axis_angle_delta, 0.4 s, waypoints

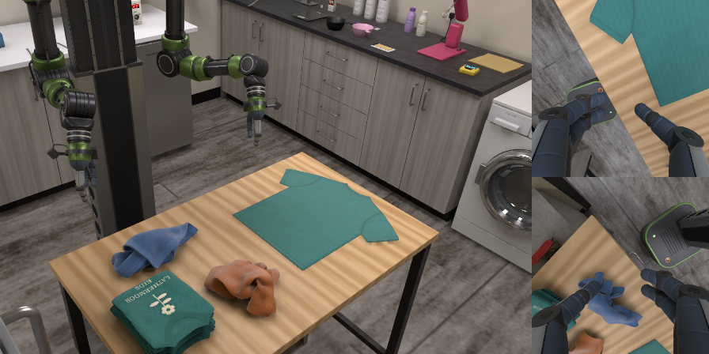R 419 -272 1023, 0 0 -100, -87 50 0, 52, tips 0 -35 145, 12 34 147, -12 34 147. L 419 298 1024, 0 0 -100, 91 -42 0, 36, tips 0 27 146, 12 -26 146, -12 -26 146. Base. Camera 1612 -565 1851, -66 51 -56, 58 81 5

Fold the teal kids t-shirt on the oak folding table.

right position: 0.1 0.2 0.0; rotation: -0.33 0.27 -0.90 0.6; gripper: 5.3; thumb: 0.0 0.0 0.0; index: 0.0 0.0 0.0; middle: 0.0 0.0 0.0
left position: 0.1 0.2 -0.1; rotation: 0.02 -0.49 -0.87 0.7; gripper: 3.7; thumb: 0.0 0.0 0.0; index: 0.0 -0.1 0.0; middle: 0.0 -0.1 0.0
base: 7.4 9.7 2.9
